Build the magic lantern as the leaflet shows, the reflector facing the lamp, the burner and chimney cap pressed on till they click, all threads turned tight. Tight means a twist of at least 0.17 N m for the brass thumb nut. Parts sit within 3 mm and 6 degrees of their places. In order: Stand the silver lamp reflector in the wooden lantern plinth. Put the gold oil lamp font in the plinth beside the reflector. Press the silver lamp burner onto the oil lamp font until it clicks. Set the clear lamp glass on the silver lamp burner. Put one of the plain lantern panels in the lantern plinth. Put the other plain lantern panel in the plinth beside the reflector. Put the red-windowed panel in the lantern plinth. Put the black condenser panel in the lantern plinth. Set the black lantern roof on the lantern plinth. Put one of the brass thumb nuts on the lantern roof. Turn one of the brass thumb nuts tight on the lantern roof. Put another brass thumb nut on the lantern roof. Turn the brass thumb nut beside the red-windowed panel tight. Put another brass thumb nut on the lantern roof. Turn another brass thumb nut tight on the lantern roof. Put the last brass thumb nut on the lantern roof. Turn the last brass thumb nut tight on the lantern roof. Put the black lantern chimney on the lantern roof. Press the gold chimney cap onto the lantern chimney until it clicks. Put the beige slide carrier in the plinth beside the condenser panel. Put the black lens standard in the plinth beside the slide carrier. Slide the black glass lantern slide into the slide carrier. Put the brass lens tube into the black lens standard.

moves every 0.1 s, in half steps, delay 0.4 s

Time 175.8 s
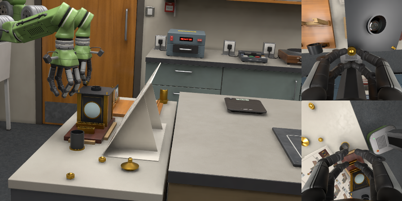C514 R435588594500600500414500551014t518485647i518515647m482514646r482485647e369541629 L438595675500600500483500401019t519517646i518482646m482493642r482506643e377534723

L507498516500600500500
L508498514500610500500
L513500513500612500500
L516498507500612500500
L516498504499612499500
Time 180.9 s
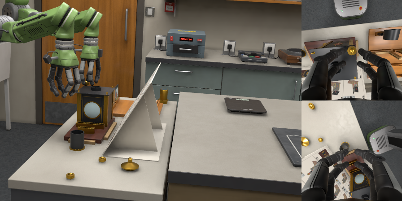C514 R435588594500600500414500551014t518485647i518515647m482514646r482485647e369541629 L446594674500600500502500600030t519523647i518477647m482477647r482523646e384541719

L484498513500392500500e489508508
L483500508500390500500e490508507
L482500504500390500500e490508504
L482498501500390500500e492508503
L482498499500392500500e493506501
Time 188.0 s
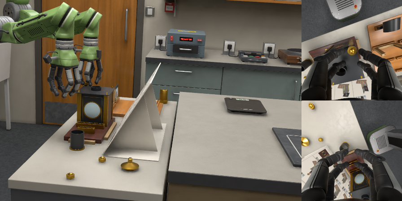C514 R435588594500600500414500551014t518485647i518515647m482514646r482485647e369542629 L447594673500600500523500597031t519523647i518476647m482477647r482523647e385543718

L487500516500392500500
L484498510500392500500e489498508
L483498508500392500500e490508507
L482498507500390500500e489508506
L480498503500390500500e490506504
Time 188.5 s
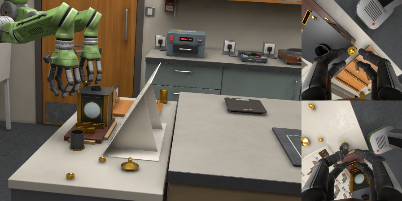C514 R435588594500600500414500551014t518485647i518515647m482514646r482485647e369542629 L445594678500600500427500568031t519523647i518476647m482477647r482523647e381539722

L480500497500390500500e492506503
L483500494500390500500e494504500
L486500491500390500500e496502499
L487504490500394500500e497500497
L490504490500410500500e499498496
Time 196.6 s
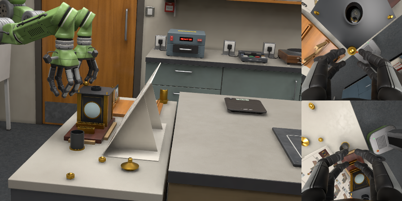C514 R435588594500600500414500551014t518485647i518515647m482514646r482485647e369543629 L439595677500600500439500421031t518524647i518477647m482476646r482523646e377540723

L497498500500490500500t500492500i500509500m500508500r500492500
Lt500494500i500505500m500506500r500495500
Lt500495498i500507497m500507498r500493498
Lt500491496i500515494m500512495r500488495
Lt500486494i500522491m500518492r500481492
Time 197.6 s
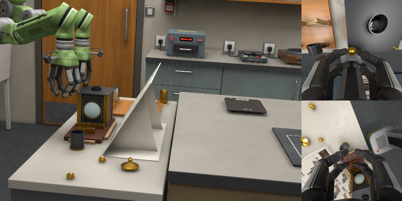C514 R435588594500600500414500551014t518485647i518515647m482514646r482485647e369543629 L437595675500600501483500401018t518517646i518483646m482494641r482506641e377539723

L508498514500598500500
L510496513500610500500
L513498510500612500500
L516498507499612499500
L516498504499614499500
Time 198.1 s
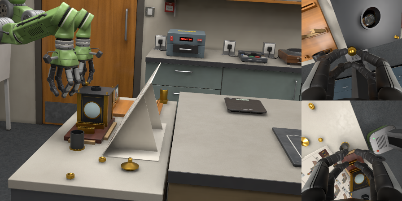C514 R435588594500600500414500551014t518485647i518515647m482514646r482485647e369543629 L438596677500600500443500418018t518517646i518483646m482494642r482505642e377541723

L516498499500614500500
L516498496500612500500
L513498493500610500500
L511498489500612500500
L509498486500612500500
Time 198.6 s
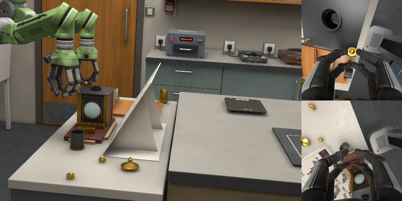C514 R435588594500600500414500551014t518485647i518515647m482514646r482485647e369543629 L443596679500600500401500512018t518517646i518483646m482494642r482505642e380545722

L504498484499612499500
L501498484499612499500
L497498483500612500500
L493498484500612500500
L490498484500612500500
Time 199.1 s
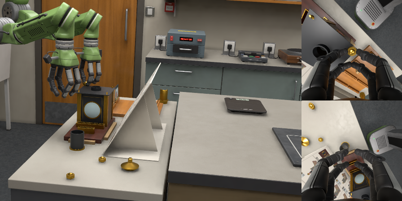C514 R435588594500600500414500551014t518485647i518515647m482514646r482485647e369543629 L446596676500600500462500592018t518517646i518483646m482494642r482505642e384548719

L487498487500612500500
L484498490500610500500
L483498494500610500500
L480498497500612500500
L482498501500612500500
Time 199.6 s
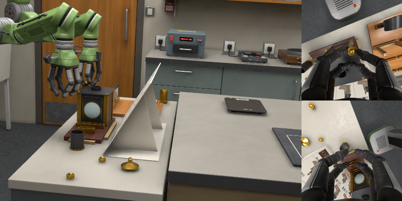C514 R436588594500600500414500551014t518485647i518515647m482514646r482485647e369543629 L446596671500600500564500577018t518517646i518483646m482494642r482505642e385551717

L482498504500612500500
L483498508500612500500
L483498511500608500500
L489498511500590500500
L493498510500568500500
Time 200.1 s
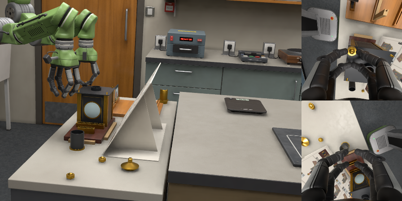C514 R435588593500600500414500551014t518485647i518515647m482514646r482485647e369543629 L441596670500600500598500482018t518517646i518483646m482494642r482505642e383555717

L496498507500536500500
hold
hold
Lt500489496i500516494m500506497r500494497
Lt500496499i500506498m500502499r500498499
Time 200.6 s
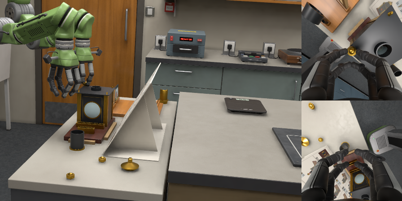C514 R435588594500600500414500551014t518485647i518515647m482514646r482485647e369543629 L438596672500600500553500415018t518517646i518483646m482494642r482505642e381558718

L499498501500498500500t500501500i500499500m500499500r500501500
L499498501500492500500t500501500i500499500m500499500r500501500
L501498499500472500500t500502500i500499500m500498500r500502500
L504496496500450500500t500502500i500498500m500498500r500502500
L507492493500424500500t500504500i500496500m500493501r500507501
L510492493500402500500i500496500m500490503r500511503
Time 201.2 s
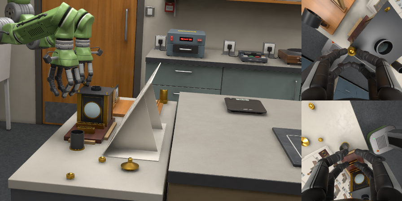C514 R435588594500600500414500551014t518485647i518515647m482514646r482485647e369543629 L438596672500600500553500415021t518518646i518481646m482492642r482507642e382558718

L513496496500394500500m500489503r500512503
L514498500499392499500i500499500m500492503r500509503
L514498503499392499500m500495502
L514498506500392500500m500497501r500503501
L513498510500390500500
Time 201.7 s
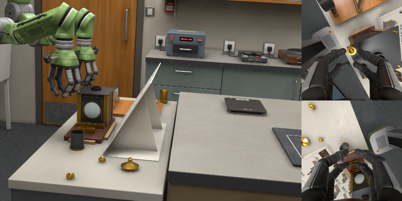C514 R435588594500600500414500551014t518485647i518515647m482514646r482485647e369543629 L441594670500600500594500467030t518523646i518477647m482484644r482516644e384553717

L513498513500390500500
L510498516500392500500m500499500
L506498517500390500500
L501500518500390500500
L500498520500392497500
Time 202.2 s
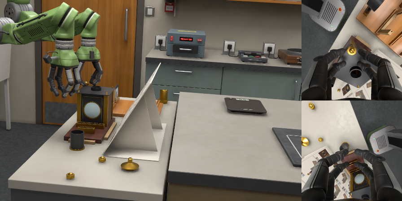C514 R435588594500600500414500551014t518485647i518515647m482514646r482485647e369543629 L445595671500600500576500565031t518523646i518476647m482477646r482523646e385547717

L496498518501392499500
L493500518500392500500
L489500517500390500500
L487498516500390500500
L486498511499392499500
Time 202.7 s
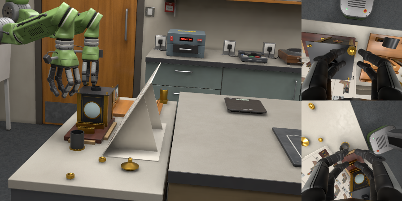C514 R435588594500600500414500551014t518485647i518515647m482514646r482485647e369543629 L446594676500600500472500596031t518523646i518476647m482477647r482523646e384543720

L483500508499392499500e486496508
L480500506500392500500e489504506
L480498503500392500500e490504504
L483498497500390500500e492504503
L483500494499390501500e494506500
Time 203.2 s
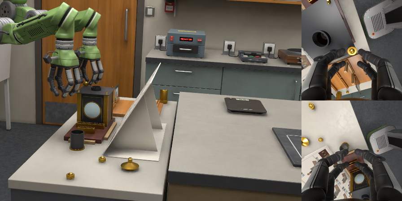C514 R435588594500600500414500551014t518485647i518515647m482514646r482485647e369543629 L444595679500600500406500533031t518523646i518476647m482477647r482523646e380539723

L483502491500390500500e496502499
L486502489500394500500e497498497
L490504490500410500500e500502497
L493504493500430500500e501502496
L496502496500456500500e501498499
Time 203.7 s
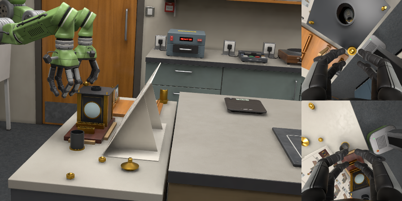C514 R435588594500600500414500551014t518485647i518515647m482514646r482485647e369543629 L439595678500600500424500435031t518523646i518476647m482477647r482523646e377540723

L499500499500478500500t500498500i500503500m500503500r500498500
L497500500500490500500t500492500i500508500m500508500r500492500
Lt500496500i500503500m500503500r500497500
Lt500496499i500507498m500507498r500493498
Lt500494497i500512495m500510496r500490496
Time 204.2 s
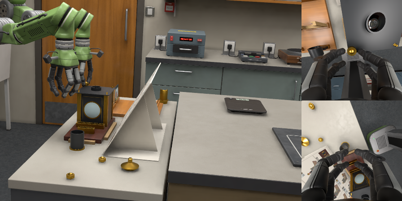C514 R435588594500600500414500551014t518485647i518515647m482514646r482485647e369543629 L438596675500600500480500402030t518523646i518476647m482477647r482523646e377540723

Lt500492497i500514495m500512496r500488496
Li500512496m500508497r500492497
L500496503499504499500t501491497i500513496m500505499r500495499
L500496506499520499500
L500496508500544500500
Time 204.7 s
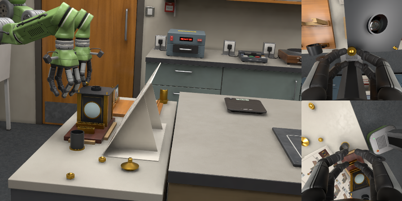C514 R435588594500600500414500551014t518485647i518515647m482514646r482485647e369543629 L437596675500600501482500402020t518518646i518482646m482488644r482512644e377540722

L504496513500574500500
L508496514500600500500
L511498514500612500500
L514498511500612500500
L516498507499612499500
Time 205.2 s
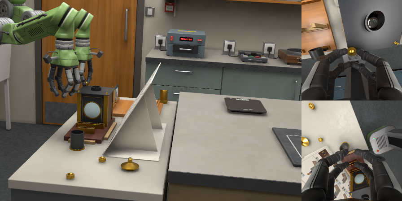C514 R435588594500600500414500551014t518485647i518515647m482514646r482485647e369543629 L438596676500600500459500409019t519517646i518482646m482493643r482507643e377541723

L516498504499614499500
L517498500500614500500
L516498496500614500500
L513498493500612500500
L511498492500612500500
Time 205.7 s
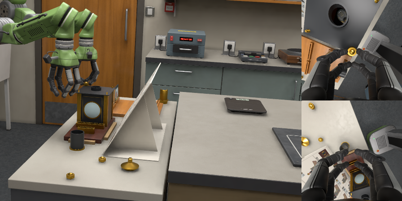C514 R435588594500600500414500551014t518485647i518515647m482514646r482485647e369543629 L442596679500600500400500491018t519518646i518483646m482493643r482507643e379545723

L509498489500612500500
L506498486500612500500t499490497i501511496
L501498484499614499500i501512496
L499498484499614499500i502511496
L494498486500612500500i502512496
